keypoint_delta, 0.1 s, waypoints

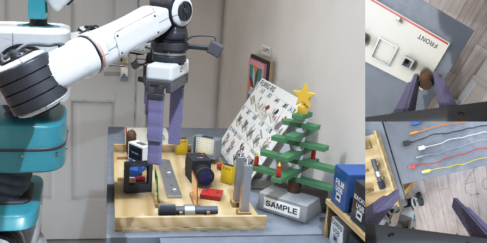R -19 283 947, 0 100 0, -24 0 -97, 128. L -102 457 2009, 0 100 0, -70 0 71, 33. Base. Camera 535, 1 24 97, 100 -5 0

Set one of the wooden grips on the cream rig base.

R500501500502499500502499500 L500500500542501501462501501 B500500500
